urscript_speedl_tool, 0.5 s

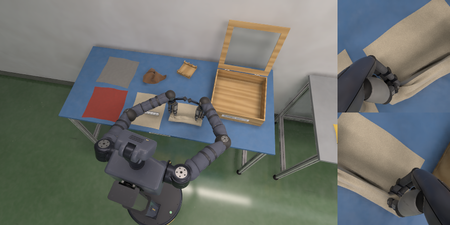R 158 1441 704, -23 81 -54, 18 58 79, 0, tips 15 42 123, 21 55 126, 4 55 125, -13 50 122, -28 52 109. L -4 1440 746, -3 80 -59, -18 -59 -79, 0, tips 16 -47 121, 20 -54 126, 4 -56 125, -12 -48 122, -28 -50 109. Base. Camera 2341, -3 88 47, 100 4 0

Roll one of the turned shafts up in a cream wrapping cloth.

speedl(in_tool([0.000, 0.033, -0.009, 0.16, 0.00, 0.02]), a=5) # right
rq_move(255) # right
set_thumb([0.000, 0.000, 0.000]) # right
set_index([0.000, 0.000, 0.000]) # right
set_middle([0.000, 0.000, 0.000]) # right
set_ring([0.000, 0.000, 0.000]) # right
set_little([0.000, 0.000, 0.000]) # right
speedl(in_tool([0.000, -0.033, -0.011, -0.13, -0.01, -0.02]), a=5) # left
rq_move(255) # left
set_thumb([0.000, 0.000, 0.000]) # left
set_index([0.000, 0.000, 0.000]) # left
set_middle([0.000, 0.000, 0.000]) # left
set_ring([0.000, 0.000, 0.000]) # left
set_little([0.000, 0.000, 0.000]) # left
set_base([0.000, 0.000, 0.000])
